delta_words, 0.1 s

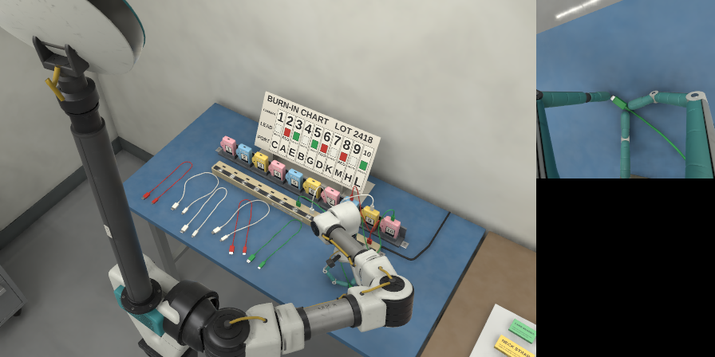R 200 1537 852, 10 94 -32, -27 33 90, 27, tips 0 -36 177, 11 5 167, -11 6 167. Base. Camera 2300, -3 75 66, 100 4 0

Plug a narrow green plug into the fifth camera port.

R down 1 near 1 tipaway 0 close 9t500507491i496498501m504498501
